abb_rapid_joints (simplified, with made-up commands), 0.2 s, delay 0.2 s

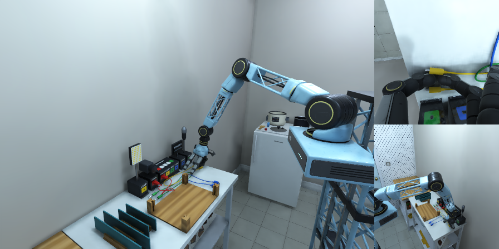R joints 45 68 16 92 -25 18 -82, 669 -359 8, 14 5 -99, 40 91 11, 3, tips 0 -15 158, 30 122 159, 0 12 159, -30 125 156. Torso joints 756. Camera 382 921 710, 27 -92 -28, -96 -29 1
MoveAbsJ [45.1,68.1,16.0,92.3,-24.8,17.6,-82.1], v10, fine, tool0;
g_MoveTo 3.3;
Set_thumb [0.0,-14.5,158.1];
Set_index [30.3,122.1,159.4];
Set_middle [0.0,12.1,159.5];
Set_ring [-30.3,124.8,156.5];
Set_torso [756.3];

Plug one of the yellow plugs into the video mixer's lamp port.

MoveAbsJ [45.1,66.9,15.1,95.8,-25.1,15.2,-81.6], v80, fine, tool0;
g_MoveTo 4.1;
Set_thumb [0.0,-14.6,157.4];
Set_index [30.3,124.6,157.3];
Set_middle [0.0,12.4,159.6];
Set_ring [-30.3,124.7,156.4];
